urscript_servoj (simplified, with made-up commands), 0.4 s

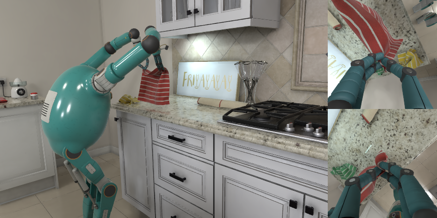R joints 152 83 -91 109 -66 96 11, 447 -229 1183, 29 -1 -96, -66 -73 -19, 0, tips 0 -11 144, 12 2 145, -12 0 146. L joints 145 38 -73 87 -71 100 -132, 437 -46 1185, 28 -1 -96, -78 58 -24, 0, tips 0 6 145, 12 -5 147, -12 -3 146. Torso joints 421. Base. Camera -571 -1621 1242, 58 79 -19, 80 -60 -3
right: servoj([2.6521, 1.4559, -1.5910, 1.9036, -1.1465, 1.6718, 0.1845])
right: rq_move(255)
right: set_thumb([0.000, -0.011, 0.144])
right: set_index([0.012, 0.002, 0.145])
right: set_middle([-0.012, 0.000, 0.146])
left: servoj([2.5285, 0.6707, -1.2663, 1.5230, -1.2360, 1.7409, -2.3042])
left: rq_move(255)
left: set_thumb([0.000, 0.006, 0.145])
left: set_index([0.012, -0.005, 0.147])
left: set_middle([-0.012, -0.003, 0.146])
set_torso([0.421])
set_base([0.000, 0.000, 0.0000])

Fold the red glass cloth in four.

right: servoj([2.6738, 1.4375, -1.5891, 1.8726, -1.1520, 1.6906, 0.2652])
right: set_thumb([0.000, 0.013, 0.130])
right: set_index([0.012, -0.017, 0.135])
right: set_middle([-0.012, -0.019, 0.134])
left: servoj([2.5515, 0.6652, -1.2654, 1.4921, -1.2444, 1.7598, -2.3100])
left: set_thumb([0.000, -0.020, 0.128])
left: set_index([0.012, 0.018, 0.134])
left: set_middle([-0.012, 0.017, 0.135])
